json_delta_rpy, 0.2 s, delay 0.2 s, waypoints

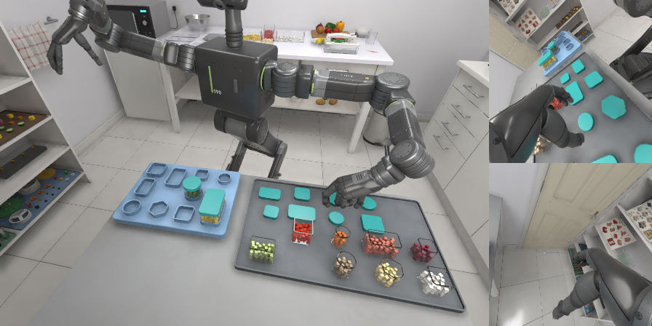R 411 -336 371, 0 0 -100, 94 -34 0, 96, tips 15 -12 123, 21 106 124, 4 106 125, -13 107 122, -28 104 102. L 279 538 87, 0 0 -100, -36 93 0, 67, tips 15 -6 124, 24 -87 125, 7 -88 125, -10 -40 66, -22 -39 59. Base. Camera 832 528 644, -66 -39 -65, -51 86 0

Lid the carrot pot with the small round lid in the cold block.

{"right": {"position": {"x": 0.4, "y": -0.5, "z": -0.3}, "rotation": {"roll": 0.1, "pitch": 0.1, "yaw": 0.0}, "thumb": {"thumb_x": -0.1, "thumb_y": 0.0, "thumb_z": 0.0}}, "left": {"position": {"x": -0.5, "y": 0.7, "z": -31.2}, "grip": 0.62, "thumb": {"thumb_x": 0.0, "thumb_y": -1.7, "thumb_z": 0.0}, "index": {"index_x": 0.0, "index_y": 2.8, "index_z": 0.0}, "middle": {"middle_x": 0.0, "middle_y": 2.8, "middle_z": 0.0}, "ring": {"ring_x": 1.0, "ring_y": 0.0, "ring_z": 0.0}, "little": {"little_x": 0.3, "little_y": 0.1, "little_z": -0.1}}, "base": {"forward": -0.4, "left": 0.2, "turn_left": 0.0}}
